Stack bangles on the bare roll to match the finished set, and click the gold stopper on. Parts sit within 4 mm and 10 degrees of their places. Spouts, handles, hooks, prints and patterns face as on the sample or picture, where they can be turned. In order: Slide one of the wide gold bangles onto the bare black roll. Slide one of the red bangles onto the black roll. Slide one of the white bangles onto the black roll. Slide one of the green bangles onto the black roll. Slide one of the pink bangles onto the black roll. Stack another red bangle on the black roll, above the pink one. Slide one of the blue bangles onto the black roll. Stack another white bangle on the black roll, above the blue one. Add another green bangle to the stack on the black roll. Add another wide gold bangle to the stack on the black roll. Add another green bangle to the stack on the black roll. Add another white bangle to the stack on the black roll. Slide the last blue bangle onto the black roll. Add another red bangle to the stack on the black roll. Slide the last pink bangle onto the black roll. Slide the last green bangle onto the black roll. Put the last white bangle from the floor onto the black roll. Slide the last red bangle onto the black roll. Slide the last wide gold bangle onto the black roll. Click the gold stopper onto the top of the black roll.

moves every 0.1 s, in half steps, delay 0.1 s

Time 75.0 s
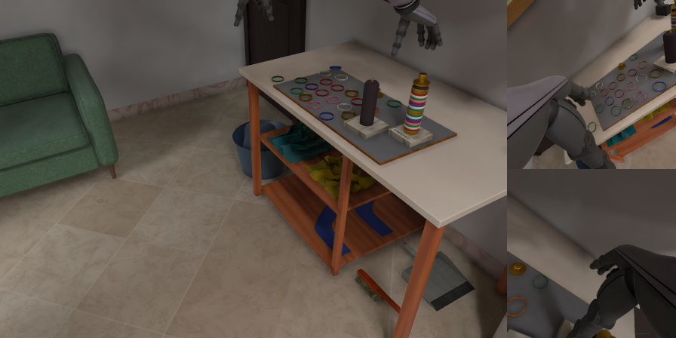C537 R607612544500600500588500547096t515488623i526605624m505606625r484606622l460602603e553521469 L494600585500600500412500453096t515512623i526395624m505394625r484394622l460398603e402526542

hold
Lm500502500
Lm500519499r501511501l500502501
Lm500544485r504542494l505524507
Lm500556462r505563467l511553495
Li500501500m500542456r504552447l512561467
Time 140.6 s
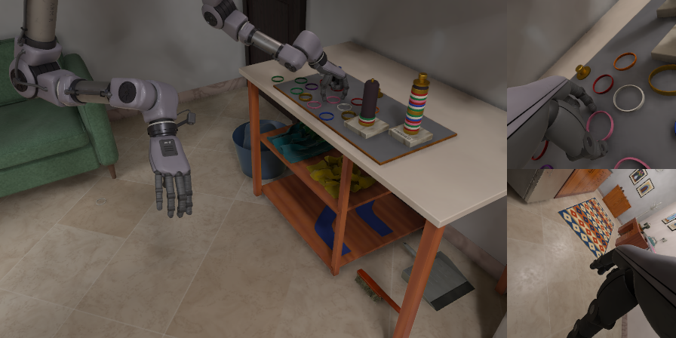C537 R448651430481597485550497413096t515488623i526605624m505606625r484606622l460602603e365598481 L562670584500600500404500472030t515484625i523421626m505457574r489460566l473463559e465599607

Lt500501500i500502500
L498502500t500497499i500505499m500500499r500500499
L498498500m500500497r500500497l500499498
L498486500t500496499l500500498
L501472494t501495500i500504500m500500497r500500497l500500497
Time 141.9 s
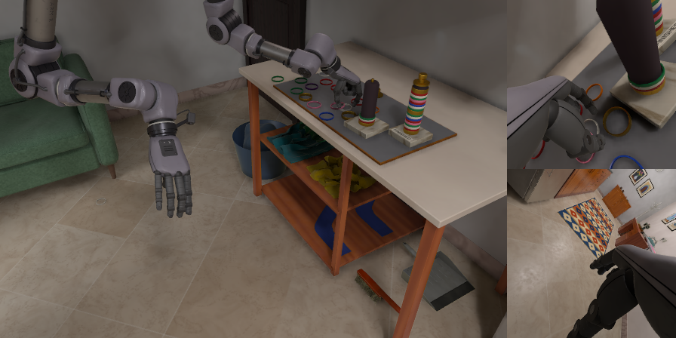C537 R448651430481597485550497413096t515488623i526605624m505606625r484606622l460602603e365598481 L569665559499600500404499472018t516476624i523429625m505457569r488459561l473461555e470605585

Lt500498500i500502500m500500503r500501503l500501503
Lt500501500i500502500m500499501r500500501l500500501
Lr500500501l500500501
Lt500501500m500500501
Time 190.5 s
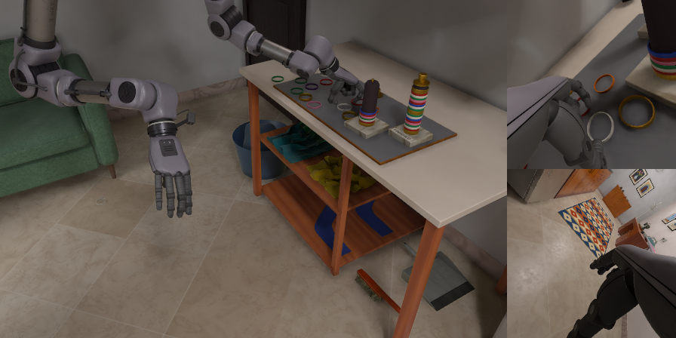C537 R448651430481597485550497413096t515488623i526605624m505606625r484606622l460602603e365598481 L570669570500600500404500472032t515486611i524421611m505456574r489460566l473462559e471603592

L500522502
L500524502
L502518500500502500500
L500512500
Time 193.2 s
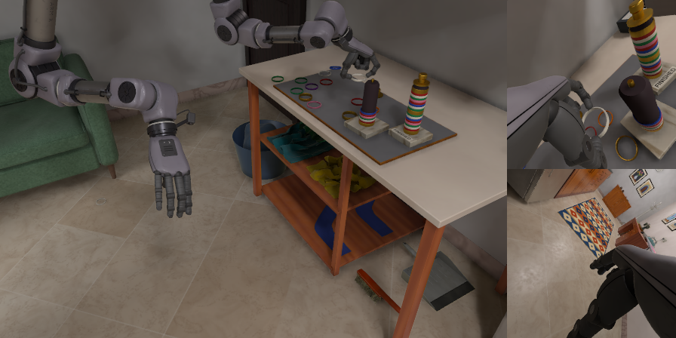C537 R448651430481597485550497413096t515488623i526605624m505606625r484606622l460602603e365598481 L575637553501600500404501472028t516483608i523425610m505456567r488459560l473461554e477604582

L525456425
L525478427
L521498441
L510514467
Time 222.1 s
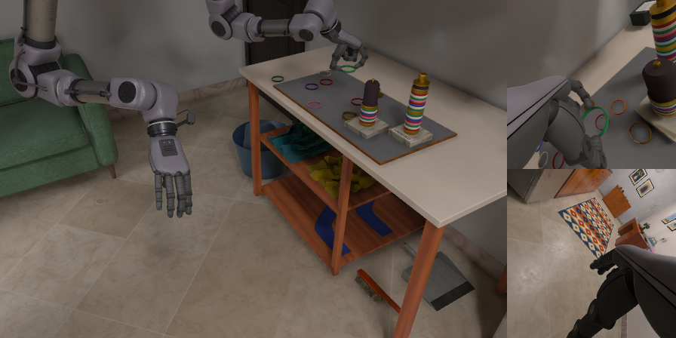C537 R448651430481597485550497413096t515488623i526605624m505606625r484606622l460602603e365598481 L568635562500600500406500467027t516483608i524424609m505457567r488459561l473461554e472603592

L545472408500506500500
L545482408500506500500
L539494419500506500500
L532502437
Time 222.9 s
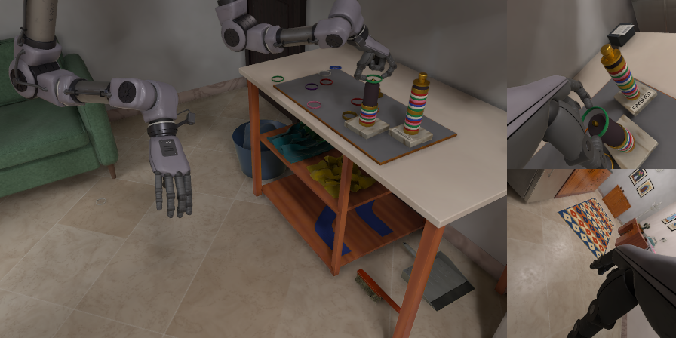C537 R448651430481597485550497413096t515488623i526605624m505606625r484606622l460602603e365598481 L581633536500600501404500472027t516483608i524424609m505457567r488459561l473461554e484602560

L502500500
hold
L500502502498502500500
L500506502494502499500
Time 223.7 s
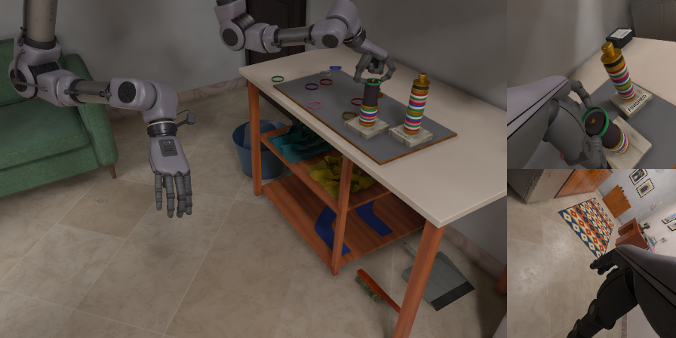C537 R448651429481597485550497413096t515488623i526605624m505606625r484606622l460602603e365598481 L581636536502599488404499473027t516483608i524424609m505457567r488459561l473461554e482603565

L499520504463498493500
L500518502461498493500
L500518502461498493500
L500518502461498493500
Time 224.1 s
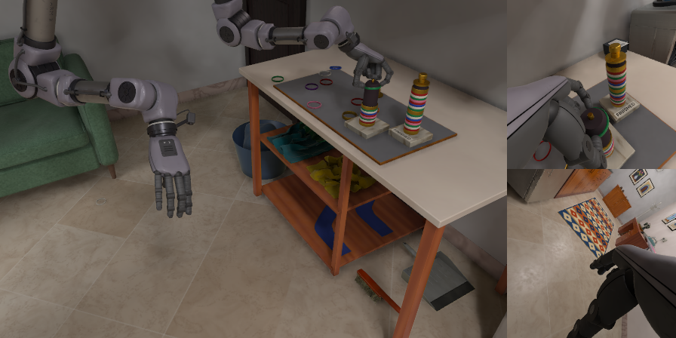C537 R448651430481597485550497413096t515488623i526605624m505606625r484606622l460602603e365598481 L581639535507592461404496472027t516483608i524424609m505457567r488459561l473461554e479604578

L500520502463498491500t499497500r500500499
L498532500467498494500
L498542498470498495500
L500540498482500497500
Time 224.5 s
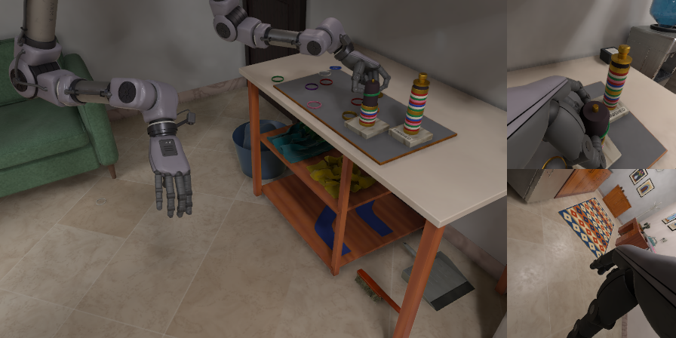C537 R448651430481597485550497413096t515488623i526605624m505606625r484606622l460602603e365598481 L581644535512579439404493473027t514483609i523425609m505457567r488459560l473461554e476603588

L500540500
L500528500t501497499i500503499
L500518500
L500510500
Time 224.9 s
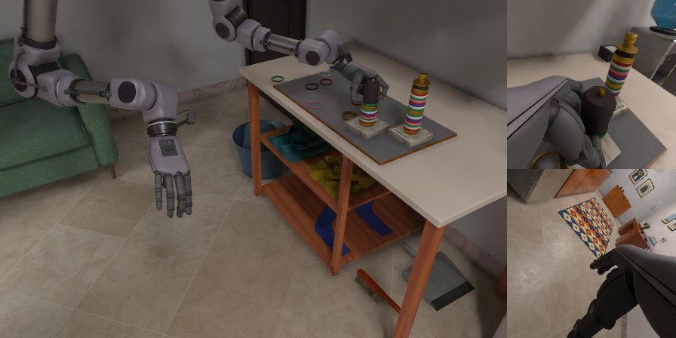C537 R448651430481597485550497413096t515488623i526605624m505606625r484606622l460602603e365598481 L581651535512575435404492473026t515482609i523425609m505457567r488459560l473461554e475603588

hold
hold
L500500500500500500500
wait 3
L498502500t500497500i500503500
L495504503502498500500t500499500i500501500
L491502519t500501500i500499500
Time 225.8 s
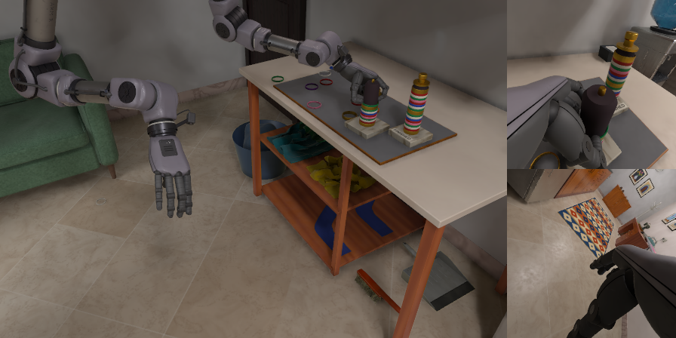C537 R448651430481597485550497413096t515488623i526605624m505606625r484606622l460602603e365598481 L581651535512575435404493473026t515482608i523425609m505457567r488459560l473461554e475603588

L483500540
L478498567504500501500t500502500i500499500
L476500587508500501500t500504501i500497502m500500502r500500502l500501502
L479506598514498502500t500503502m500500504r500501504l500501503
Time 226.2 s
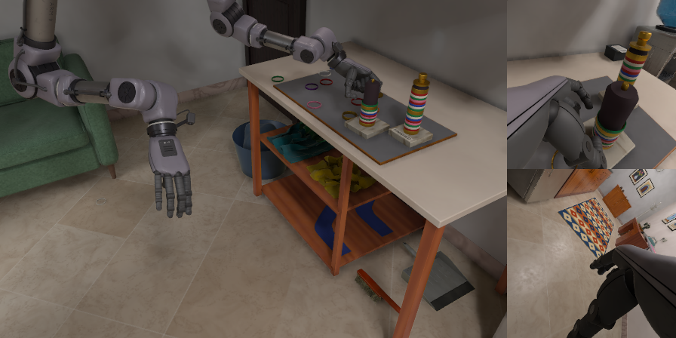C537 R448651430481597485550497413096t515488623i526605624m505606625r484606622l460602603e365598481 L578651545513577437404493472028t515484608i524424609m505457567r488459560l473461554e473602596

L482510600518498503500m500500505r500501505l500501504
L484512601522498504500t500500501m500500504
L484514601522498504500i500499500m500500503r500500502l500500502
L484516603522498504500r500500501
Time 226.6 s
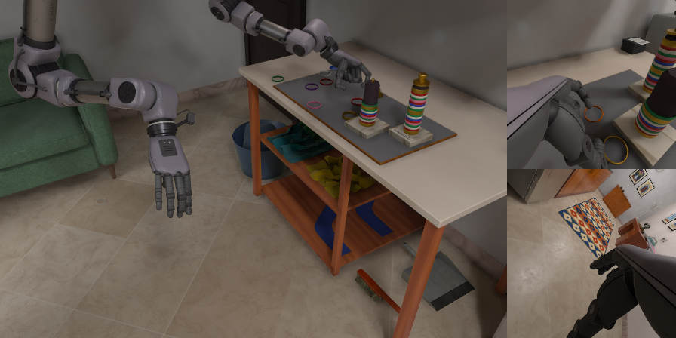C537 R448651430481597485550497413096t515488623i526605624m505606625r484606622l460602603e365598481 L574654566512585448405495470032t515486610i524422611m505457573r489460565l473462558e471595613

L482516604521498506500r500500501l500500501
L484514601521498506500
L485514599522498504500
L485516599522498504500
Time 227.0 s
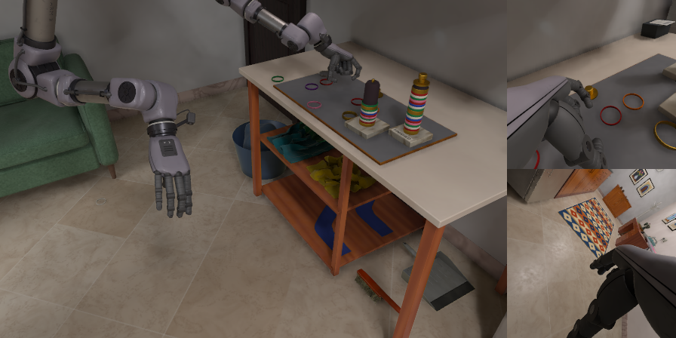C537 R448651430481597485550497413096t515488623i526605624m505606625r484606622l460602603e365598481 L570657589509592462405496468032t515486610i524421611m505457574r489460566l473462559e471586627

L482516600519498505500
L484514603521496506500
L484514603521496506500
L484516601521498506500
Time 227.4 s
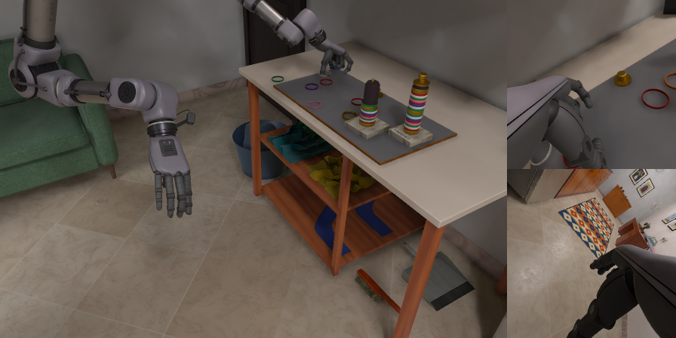C537 R448651430481597485550497413096t515488623i526605624m505606625r484606622l460602603e365598481 L567661611506597477406498465032t515486610i524421611m505457574r489460566l473462559e472576636

L484516601522498504500
L485516597522496504500
L483520595521496506500
L487526573517498505500
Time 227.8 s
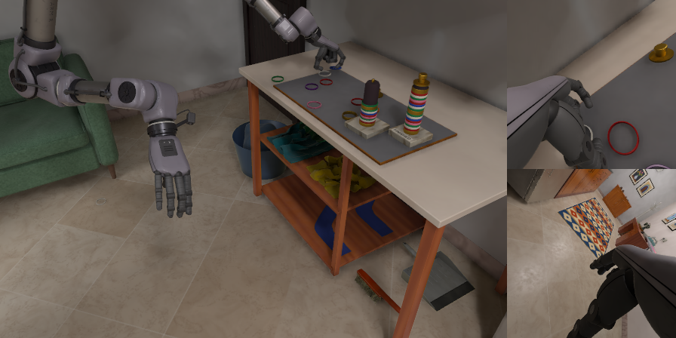C537 R448651430481597485550497413096t515488623i526605624m505606625r484606622l460602603e365598481 L563664632503600492407500463032t515486610i524421611m505457574r489460566l473462559e472571641

L492528547513498504500
L496520522510498504500
L499508508
hold
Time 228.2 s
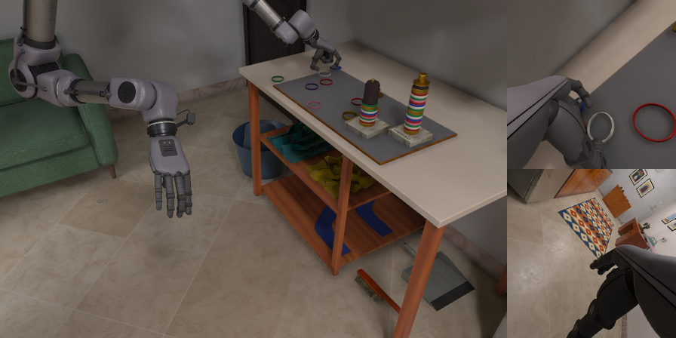C537 R448651429481597485550497413096t515488623i526605624m505606625r484606622l460602603e365598481 L562669642500600500407500462032t515486610i524421611m505457574r489460566l473462559e473573639

L500500500
L498502498
L500512498498500498500
L500520500
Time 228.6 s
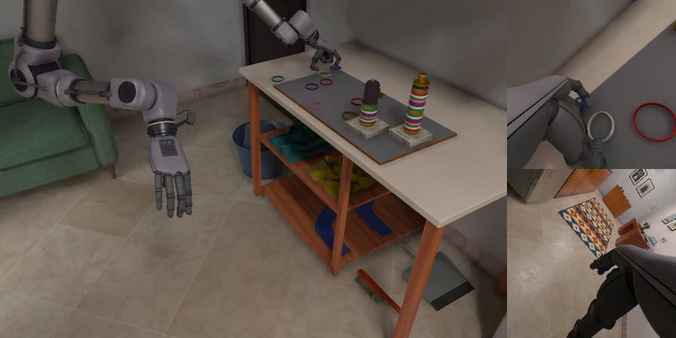C537 R448651430481597485550497413096t515488623i526605624m505606625r484606622l460602603e365598481 L562669642500600500407500462032t515486610i524421611m505457574r489460566l473462559e472573639

L500524500
L500520498
hold
L500504500
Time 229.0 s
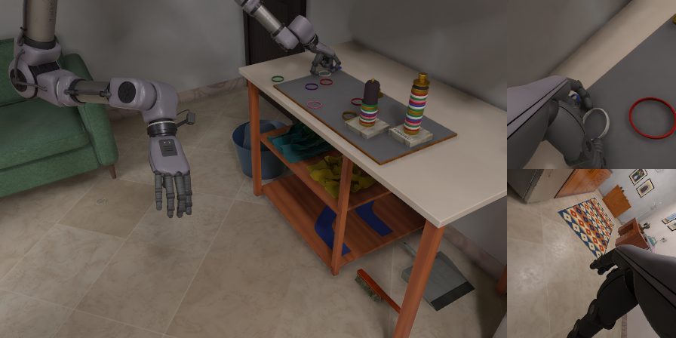C537 R448651430481597485550497413096t515488623i526605624m505606625r484606622l460602603e365598481 L562674641501600500407501462032t515486610i524421611m505457574r489460566l473462559e472578635

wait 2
L500502500t500498499i500502499
L500504500t500495499i499505499
L500506500
Li500504499
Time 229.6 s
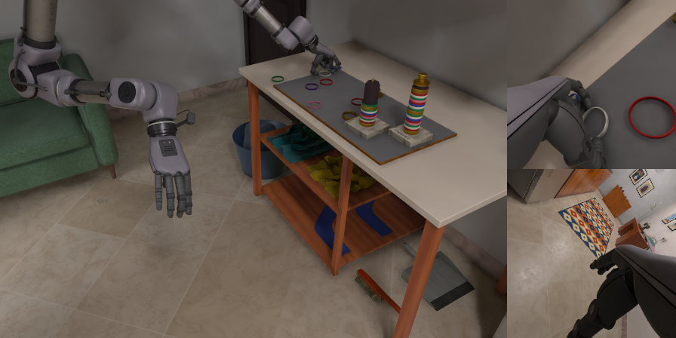C537 R448651430481597485550497413096t515488623i526605624m505606625r484606622l460602603e365598481 L562674641501600500407501462029t515484609i524423610m505457574r489460566l473462559e472578635

L498504500t500499500i500501500
Lt500498500i500501500m500500497r500500498l500500498
Lt501497499i500503499r500500497
L498500500m500500497l500500497
L499482496t501496499i500504499m500500497r500500497
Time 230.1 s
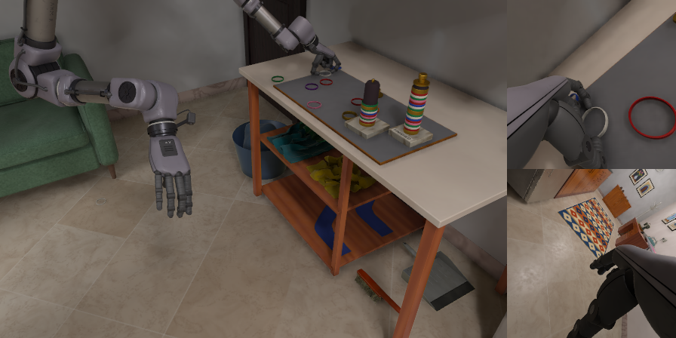C537 R448651430481597485550497413096t515488623i526605624m505606625r484606622l460602603e365598481 L562674642501600500407501462028t515484608i524424610m505457571r489460564l473462558e472578634

L502460486
L510450455500502500500t500496500m500500497r500499498l500499498
L516450422
L518454398500504500500
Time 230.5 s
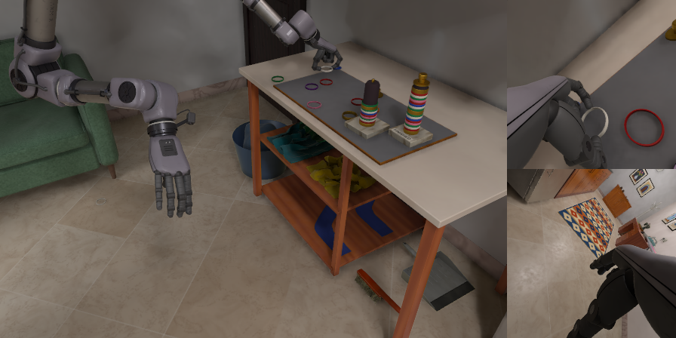C537 R448651430481597485550497413096t515488623i526605624m505606625r484606622l460602603e365598481 L563666636501600500407501463028t515483608i524424610m505457568r489459561l473462555e472573639

L518456396
L518456400
L520454400500504500500
L520454398
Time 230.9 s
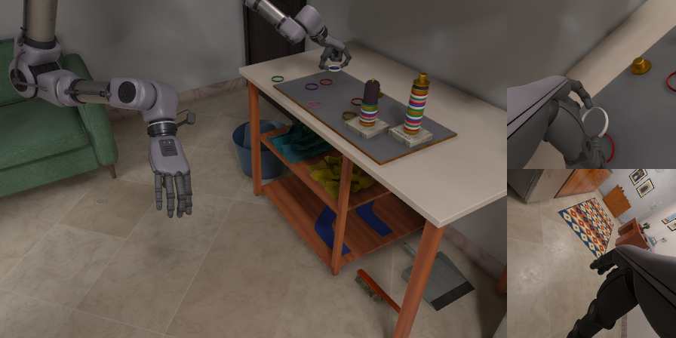C537 R448651430481597485550497413096t515488623i526605624m505606625r484606622l460602603e365598481 L567657614501600500407501464027t515483609i524424610m505457567r488459561l473461555e473576636

L518456398500504502500
L518456398
L520456400500502500500
L520456400500504500500
